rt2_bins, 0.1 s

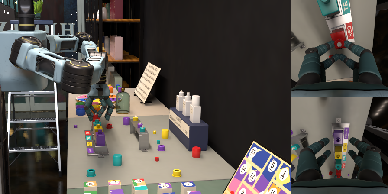R 331 -149 150, 0 0 -100, -100 -2 0, 48, tips 19 -32 131, 19 32 131, -19 32 131, -19 -32 131. L 339 130 95, 2 2 -100, -96 27 -1, 17, tips 19 16 130, 19 -17 131, -19 -6 127, -19 5 127. Base. Camera 238 -1669 523, 18 97 -19, 98 -18 2

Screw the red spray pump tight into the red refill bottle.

0 128 128 128 128 128 128 145 128 128 128 128 128 128 128 128 128 128 128 128 129 128 129 128 128 115 251 127 127 128 128 129 128 128 129 127 128 127 127 128 128 128
